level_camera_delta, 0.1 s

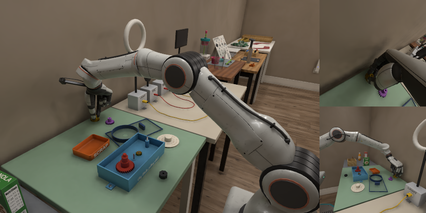R -301 494 915, -8 100 -1, -3 1 100, 6, tips 21 53 176, 34 79 177, 8 81 177, -14 57 85, -30 57 76. Camera 527, 2 43 90, 100 -4 0

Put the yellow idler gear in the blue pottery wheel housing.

R501487499500500500494t501511497i499494498m500494497r499501496l500501497
